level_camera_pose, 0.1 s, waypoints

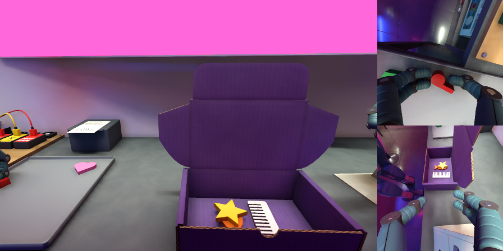R 293 83 233, -67 74 0, 1 0 100, 52, tips 0 -36 146, 12 33 146, -12 34 147. L -413 243 323, 1 100 -1, -20 1 98, 30, tips 0 23 130, 12 -23 131, -12 -24 131. Base. Head 0 17. Camera 247, 0 30 96, 100 0 0
R573521308433574500501500600052t500500500i500500500m500500500 L397561331501600499480501598030t500500500i500500500m500500500 B500500500 E500500

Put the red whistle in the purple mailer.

R573520308433574500501500600053 L397561331500600499479501598020t500496500i500508500m500508500 B499500500 E499500
